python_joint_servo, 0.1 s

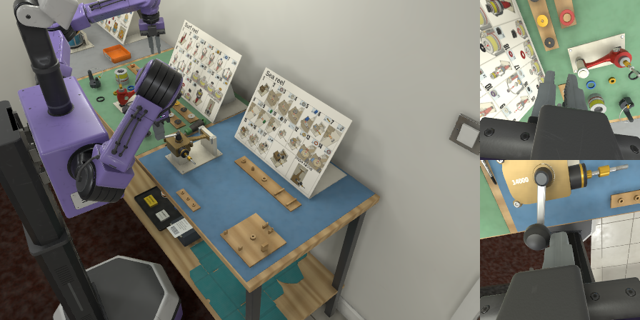R joints 144 7 61 117 -24 -67 92, 320 29 168, 1 0 -100, 12 -99 0, 0. L joints 141 69 52 90 -30 -125 -49, 486 440 258, 0 0 -100, -94 34 0, 15. Torso joints 715. Base. Camera -10 -1050 1043, 38 64 -67, 86 -51 0
right.servo_j([2.522, 0.121, 1.065, 2.049, -0.416, -1.164, 1.608])
right.gripper.move(0.000)
left.servo_j([2.453, 1.205, 0.911, 1.573, -0.523, -2.174, -0.863])
left.gripper.move(0.015)
torso.move(0.715)
base.move(0.000, 0.000, 0.000)

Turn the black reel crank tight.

right.servo_j([2.434, -0.080, 1.102, 1.776, -0.347, -1.233, 1.608])
left.servo_j([2.451, 1.203, 0.911, 1.571, -0.523, -2.173, -0.864])
